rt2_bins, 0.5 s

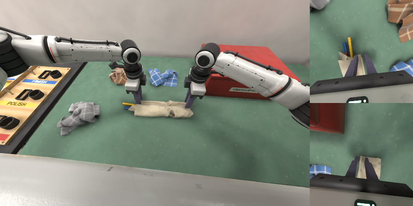R 481 -126 817, 0 0 -100, -100 2 0, 27. L 479 124 815, 0 0 -100, 100 -2 0, 26. Base. Head 6 54. Camera 142 7 1268, 58 6 -81, 10 -99 0

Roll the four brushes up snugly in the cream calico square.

0 128 128 126 129 128 128 211 128 128 126 130 128 128 208 128 128 128 128 128
